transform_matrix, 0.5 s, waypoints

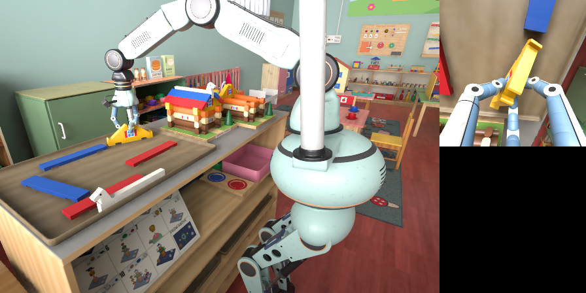R 583 221 880, 1 0 -100, 94 -35 1, 28, tips 0 -20 148, 19 13 147, -20 12 147. Base. Camera -218 783 1197, 51 -76 -40, -83 -56 1
matrix: 0.351 0.936 0.008 0.583 0.936 -0.351 0.005 0.221 0.007 0.006 -1.000 0.880; gripper: 0.028; thumb: 0.000 -0.020 0.148; index: 0.019 0.013 0.147; middle: -0.020 0.012 0.147
base: 0.000 0.000 0.000

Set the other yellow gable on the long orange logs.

matrix: 0.318 0.948 0.002 0.565 0.948 -0.318 0.005 0.187 0.005 0.001 -1.000 1.049; gripper: 0.014; thumb: 0.000 -0.002 0.140; index: 0.012 0.000 0.142; middle: -0.013 -0.001 0.143
